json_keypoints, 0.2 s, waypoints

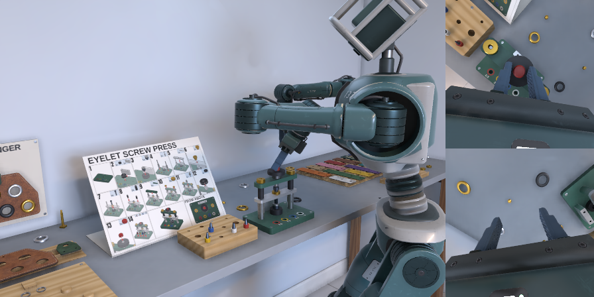R 351 -341 195, -1 -1 -100, -38 92 0, 67. L 340 -85 188, 51 -5 -86, -8 -100 0, 29. Base. Camera 134 1192 540, 28 -93 -22, -96 -29 -3
{"right": {"points": [352.0, -339.8, 314.5, 367.5, -380.7, 194.6, 334.0, -300.4, 194.4]}, "left": {"points": [278.8, -79.4, 291.6, 337.5, -109.3, 188.4, 341.7, -60.8, 188.2]}, "base": [0.0, 0.0, 0.000]}

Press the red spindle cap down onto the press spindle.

{"right": {"points": [351.7, -339.8, 314.6, 367.3, -380.7, 194.7, 333.8, -300.4, 194.6]}, "left": {"points": [283.8, -79.4, 295.9, 338.0, -109.3, 190.2, 342.1, -60.8, 189.8]}, "base": [-0.1, 0.0, 0.000]}
